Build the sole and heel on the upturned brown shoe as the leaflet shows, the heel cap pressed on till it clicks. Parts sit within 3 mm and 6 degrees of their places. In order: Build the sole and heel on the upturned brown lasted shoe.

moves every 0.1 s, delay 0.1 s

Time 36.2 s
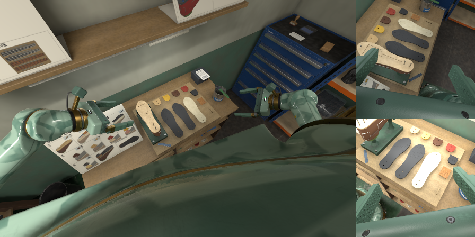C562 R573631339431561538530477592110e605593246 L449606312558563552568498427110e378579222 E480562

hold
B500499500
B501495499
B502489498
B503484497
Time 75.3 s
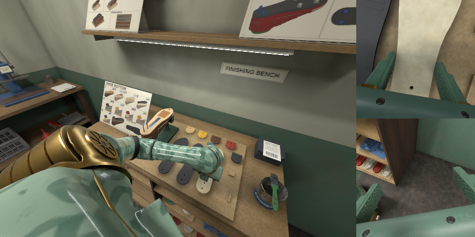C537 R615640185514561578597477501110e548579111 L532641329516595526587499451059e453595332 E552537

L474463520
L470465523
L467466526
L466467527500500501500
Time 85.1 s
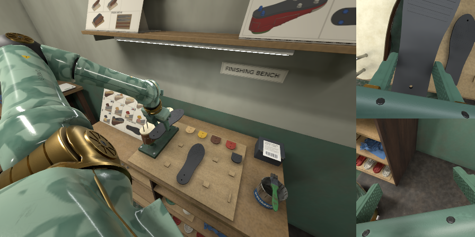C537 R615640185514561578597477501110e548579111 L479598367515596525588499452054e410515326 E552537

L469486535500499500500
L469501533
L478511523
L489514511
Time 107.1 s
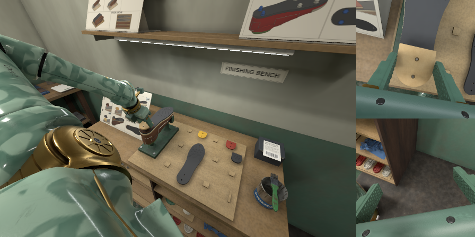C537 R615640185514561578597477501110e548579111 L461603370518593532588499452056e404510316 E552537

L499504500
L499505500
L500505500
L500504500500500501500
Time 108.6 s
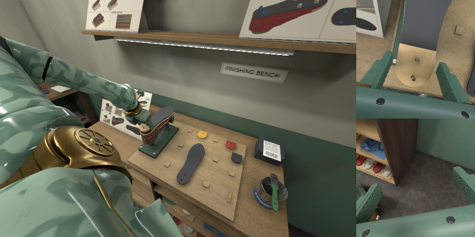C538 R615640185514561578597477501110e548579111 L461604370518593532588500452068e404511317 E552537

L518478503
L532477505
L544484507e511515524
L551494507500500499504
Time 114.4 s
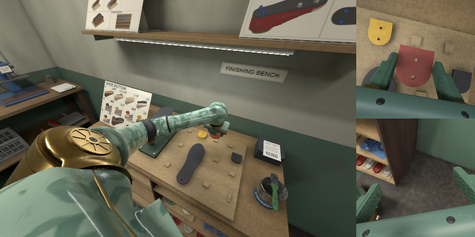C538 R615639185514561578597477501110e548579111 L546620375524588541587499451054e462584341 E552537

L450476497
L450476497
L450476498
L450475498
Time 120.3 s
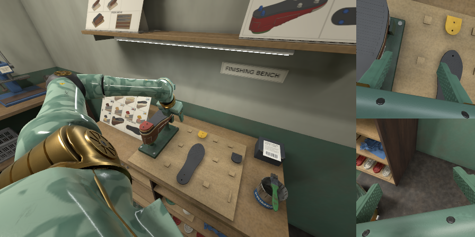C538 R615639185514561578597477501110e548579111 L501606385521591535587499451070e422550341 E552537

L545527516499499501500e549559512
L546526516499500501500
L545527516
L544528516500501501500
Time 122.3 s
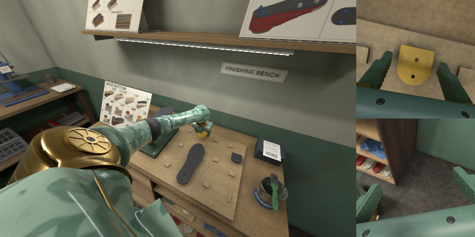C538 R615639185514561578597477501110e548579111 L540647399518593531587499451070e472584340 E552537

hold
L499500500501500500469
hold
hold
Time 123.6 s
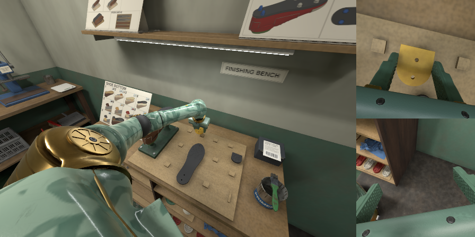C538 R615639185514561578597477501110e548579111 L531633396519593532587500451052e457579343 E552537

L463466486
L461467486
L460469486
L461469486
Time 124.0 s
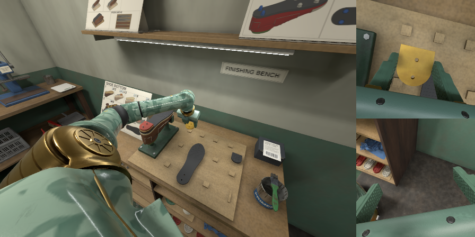C538 R615639185514561578597477501110e548579111 L514618390519593532587500451052e437568344 E552537

L461469485
L460468485499499500500
L459469485
L460470485
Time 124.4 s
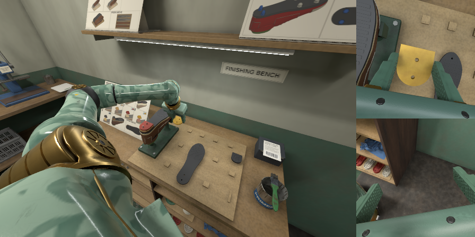C538 R615639185514561578597477501110e548579111 L497605384518593532588499452052e419544340 E552537

L459471485
L457473484
L455479484e480449462
L453485484e480463460
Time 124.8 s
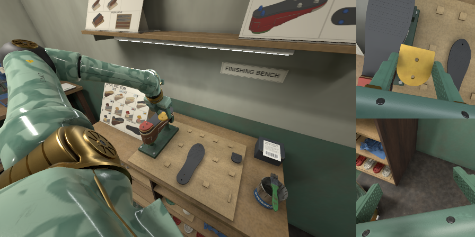C537 R615640185514561578597477501110e548579111 L481595378518593532588499452052e412521330 E552537

L455498485
L460509486
L474515491
L487515496
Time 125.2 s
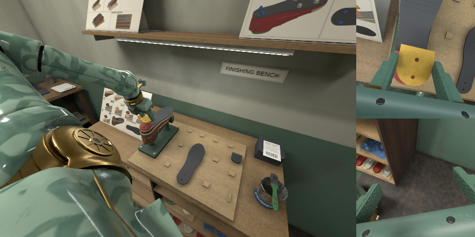C537 R615640185514561578597477501110e548579111 L462596372519593532588499452052e403509314 E552537

L496509499
L499503500
hold
hold
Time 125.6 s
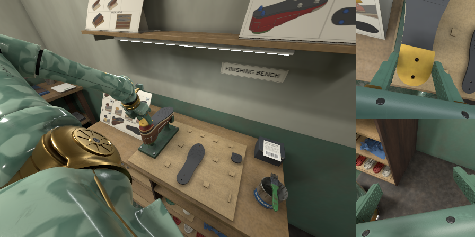C538 R615640185514561578597477501110e548579111 L461599371518593531588499452052e403510314 E552537

hold
L500501498501499500500
L500502497
L499502498
L499502500
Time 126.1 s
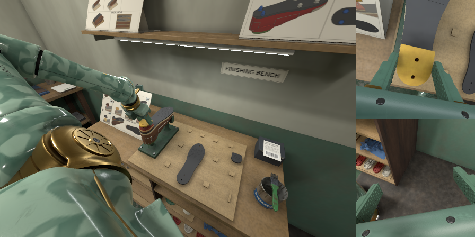C537 R615640185514561578597477501110e548579111 L461599371518593532588500453052e403509314 E552537

L500503500
L500503500
L500503500
L500504500
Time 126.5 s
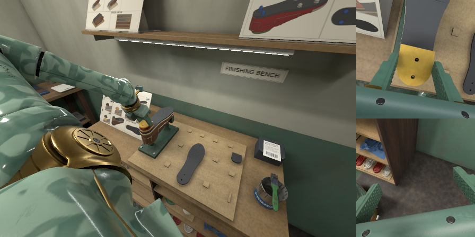C538 R615640185514561578597477501110e548579111 L461601370518593532588500453052e403510315 E552537

L500505500
L500504500
hold
hold
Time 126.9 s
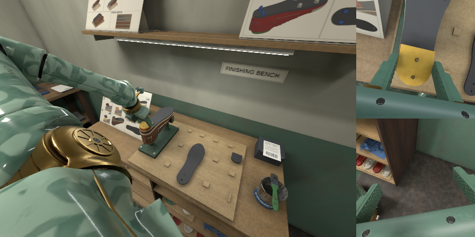C538 R615640185514561578597477501110e548579111 L461603370518593532588499453052e403511316 E552537

L499500500
L499500500500500500512
hold
L500500500
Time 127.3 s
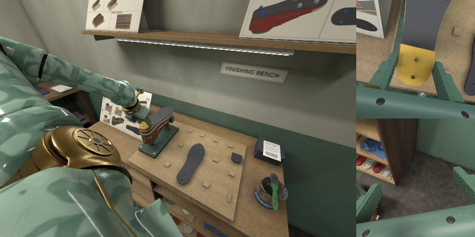C537 R615640185514561578597477501110e548579111 L461603370518593532588499453064e403511316 E552537

hold
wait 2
L502492499
L507485499
L521481497
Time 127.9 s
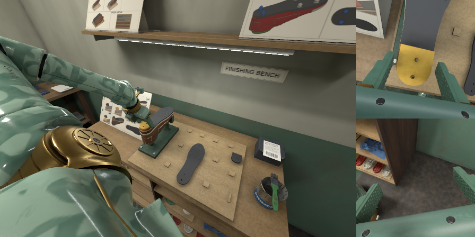C538 R615639185514561578597477501110e548579111 L462601370518593532588499453064e404510315 E552537

L536481495
L546489494e512514525
L551497493500500500504e515525533
L553503493e520536539
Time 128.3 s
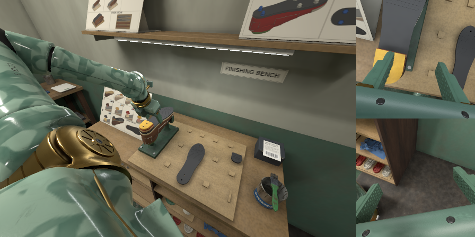C537 R615640185514561578597477501110e548579111 L478594368518593532588500453064e409515325 E552537

L553508493500501500500e523553541
L550512493e524577537
L548514493500500499500e533597529
L548515494
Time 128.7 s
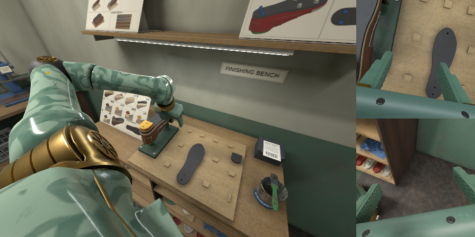C537 R615639185514561578597477501110e548579111 L498597365518593532588500452068e417535338 E552537

L550516494500500500500
L550518493
L551518492
L550519493501501500500
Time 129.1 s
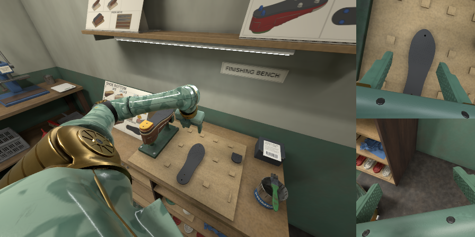C538 R615639185514561578597477501110e548579111 L522606362518593531588499453068e444573344 E552537

L549519493
L549519493
L549518493
L550519493500501500500
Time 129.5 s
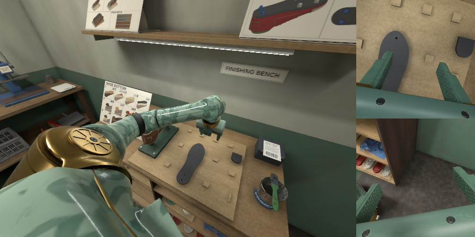C538 R615639185514561578597477501110e548579111 L544614359517594531588499452068e467583341 E552537

L549519494
L548521494
L546523494
L541526495
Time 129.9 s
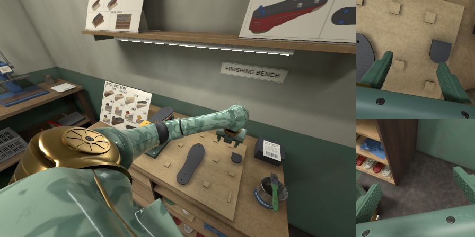C538 R615639185514561578597477501110e548579111 L565623355517594530588500452068e487586334 E552537

L535529496
L522526498
L510519501
L502511502
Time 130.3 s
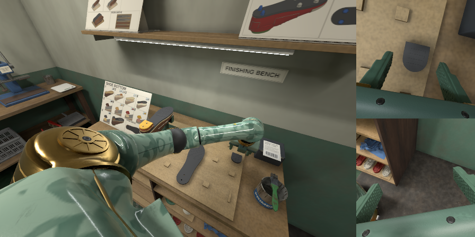C537 R615640185514561578597477501110e548579111 L578635353517594530588500452068e496587328 E552537

hold
hold
hold
L500505501
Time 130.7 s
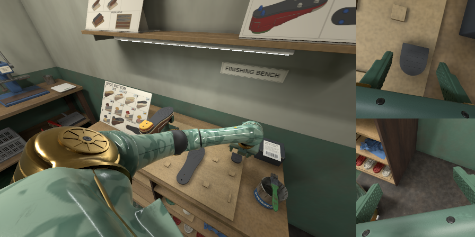C537 R615639185514561578597477501110e548579111 L578637354518594531587499452068e496587328 E552537

L500512501
L500518501
L500519501500501500500
L499515501
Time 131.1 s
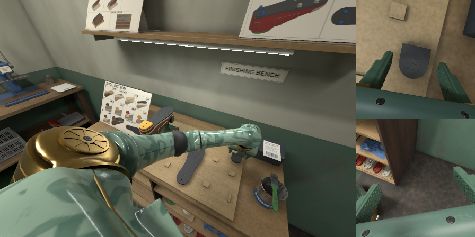C537 R615639185514561578597477501110e548579111 L578643354518594531587499451068e497589327 E552537

L499509500
hold
L500501500
L500500500500500500466
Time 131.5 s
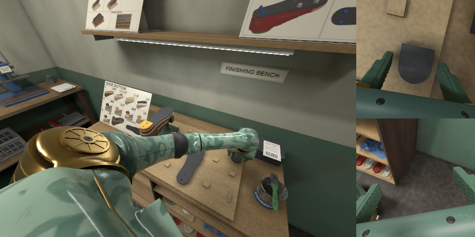C538 R615639185514561578597477501110e548579111 L578646354518594531587500451068e497589326 E552537

hold
hold
hold
hold
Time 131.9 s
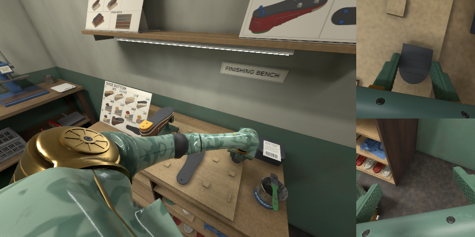C537 R615639185514561578597477501110e548579111 L578646354518594530587500451046e497589326 E552537

hold
L497491501
L493482501
L481473501
L469468502
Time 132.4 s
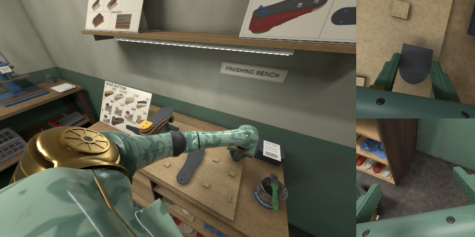C537 R615640185514561578597477501110e548579111 L574639354518593531587499451046e492589329 E552537

L460467504
L455470504
L452472504
L450473505e455491514
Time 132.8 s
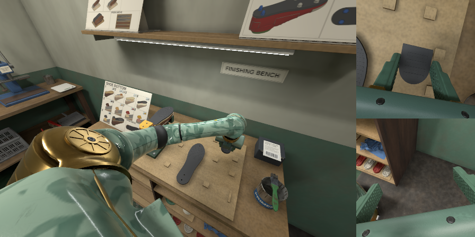C538 R615639185514561578597477501110e548579111 L556626356519593531587499451046e474587337 E552537

L449475505
L448475504
L449476504
L450476505
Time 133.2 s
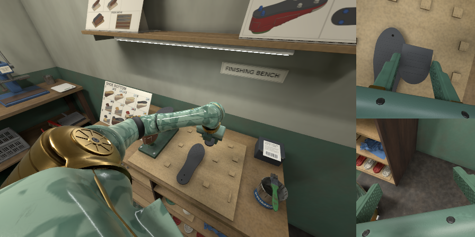C538 R615640185514561578597477501110e548579111 L534615358519593531587499451046e452580342 E552537

L449476505
L449476504499499501500
L449476504
L448476504
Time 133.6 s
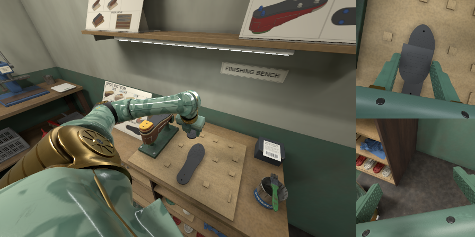C538 R615640185514561578597477501110e548579111 L512605360518593531588499452046e430562343 E552537

L450476504500500501500
L452476504e464398473
L451477504e472406461
L448478504e474430452
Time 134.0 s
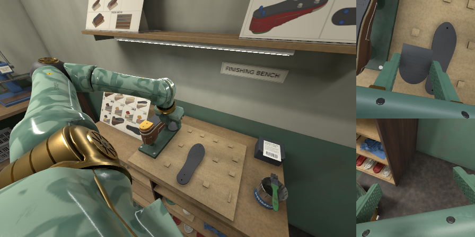C538 R615640185514561578597477501110e548579111 L493597362517593531587501451046e416531336 E552537

L446482505
L445489505
L447500505
L454511504
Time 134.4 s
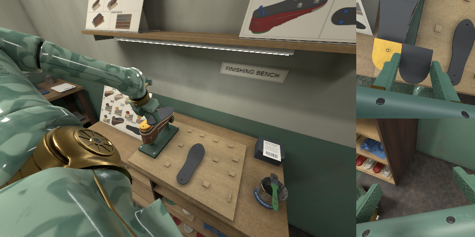C537 R615639185514561578597477501110e548579111 L467591364518594531587499452046e403507312 E552537

L469517503
L484518502
L494511501
L499503500
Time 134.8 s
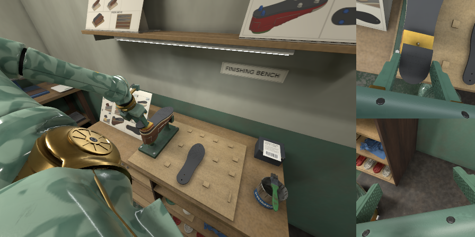C538 R615639185514561578597477501110e548579111 L458597365517594531587500451046e400508308 E552537

hold
hold
L502500504
L504500507500499500500
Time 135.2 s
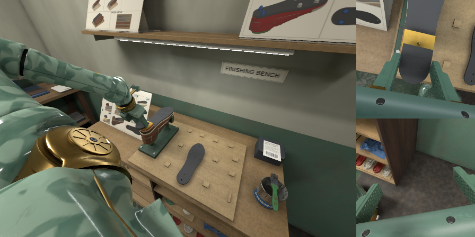C537 R615639185514561578597477501110e548579111 L458598366517594531587500452046e401508310 E552537

L506501509
L506501510
L504501508
L503501505
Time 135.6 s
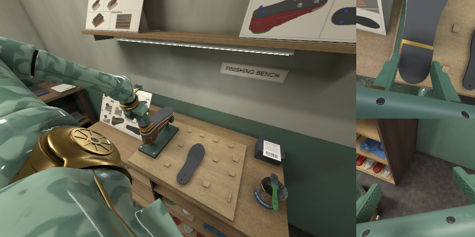C538 R615639185514561578597477501110e548579111 L460598369517594531588500452048e402510313 E552537

L502501502
L501502501
L500503500
L499503500
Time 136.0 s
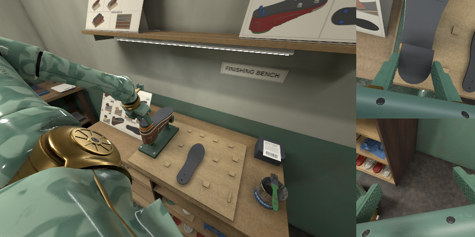C537 R615639185514561578597477501110e548579111 L461599370517594531588500452050e402511314 E552537

L499503500
L500503500
L500504500
L500505500
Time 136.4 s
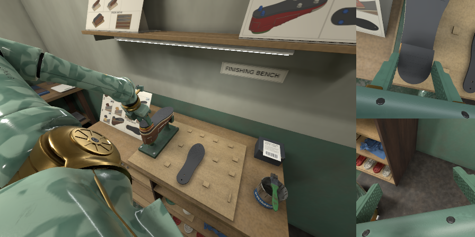C537 R615640185514561578597477501110e548579111 L461600370517593531588500452051e402512315 E552537

L500507500
L500507500
hold
hold
L499503500
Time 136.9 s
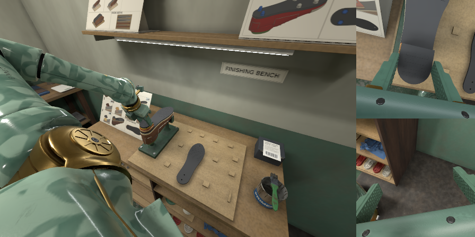C537 R615640185514561578597477501110e548579111 L461600370517593532588500452051e402512315 E552537

L500500500499500501517
L500499500
hold
hold
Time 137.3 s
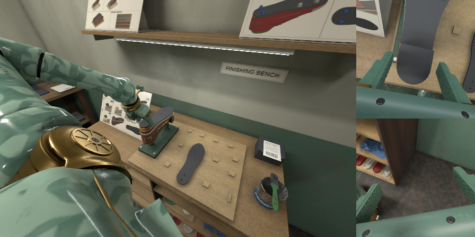C538 R615639185514561578597477501110e548579111 L461600370517594531588500452068e403511315 E552537

L499498500
L500492500
L502484499
L509475494e498493492
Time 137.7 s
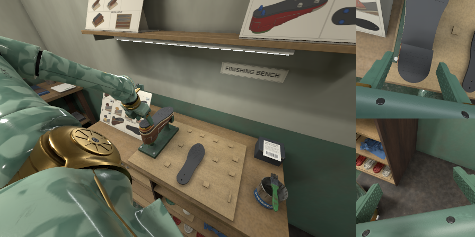C538 R615639185514561578597477501110e548579111 L461597370516594531588500452068e402510313 E552537

L519469489
L530475483
L539485479
L541491478
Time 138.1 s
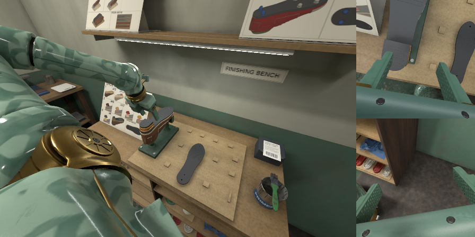C537 R615639185514561578597477501110e548579111 L473586363516594531588501453068e405506315 E552537

L538494479
L529496483500501499500
L519498489
L509499494
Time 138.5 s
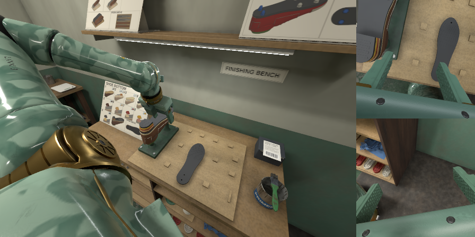C537 R615639185514561578597477501110e548579111 L486584356516594531588501452068e411507322 E552537

hold
hold
hold
hold
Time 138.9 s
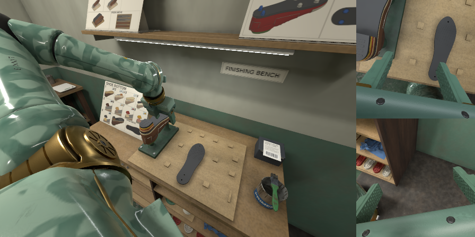C537 R615639185514561578597477501110e548579111 L487584355517594531588500452068e411507323 E552537

hold
hold
hold
hold
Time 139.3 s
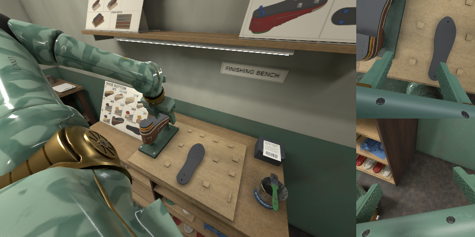C537 R615639185514561578597477501110e548579111 L487584355517594531588500452068e411507323 E552537

hold
